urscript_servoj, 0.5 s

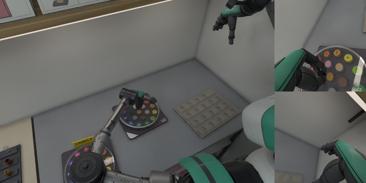R joints 103 22 -42 80 51 -114 36, 570 -133 424, 0 0 -100, 100 0 0, 96, tips 15 -12 123, 21 106 124, 4 106 125, -13 107 122, -28 104 102. L joints 86 68 -83 104 77 -51 11, 553 250 78, 0 1 -100, -88 47 1, 7, tips 15 -35 123, 24 -55 125, 6 -59 125, -10 -42 56, -22 -42 51. Torso joints 225. Base. Camera -14 377 821, 66 -14 -73, -24 -97 -3
servoj([1.8062, 0.3811, -0.7284, 1.3929, 0.8941, -1.9914, 0.6363]) # right
rq_move(0) # right
set_thumb([0.015, -0.012, 0.123]) # right
set_index([0.021, 0.106, 0.124]) # right
set_middle([0.004, 0.106, 0.125]) # right
set_ring([-0.013, 0.107, 0.122]) # right
set_little([-0.028, 0.104, 0.102]) # right
servoj([1.4982, 1.1854, -1.4482, 1.8223, 1.3500, -0.8815, 0.1913]) # left
rq_move(238) # left
set_thumb([0.015, -0.035, 0.123]) # left
set_index([0.024, -0.055, 0.125]) # left
set_middle([0.006, -0.059, 0.125]) # left
set_ring([-0.010, -0.042, 0.056]) # left
set_little([-0.022, -0.042, 0.051]) # left
set_torso([0.225])
set_base([0.000, 0.000, 0.0000])

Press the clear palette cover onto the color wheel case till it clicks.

servoj([1.8060, 0.3816, -0.7281, 1.3940, 0.8943, -1.9918, 0.6366]) # right
servoj([1.4992, 1.1865, -1.4476, 1.8228, 1.3509, -0.8823, 0.1915]) # left
rq_move(255) # left
set_thumb([0.017, -0.057, 0.114]) # left
set_index([0.021, -0.044, 0.120]) # left
set_middle([0.005, -0.046, 0.119]) # left
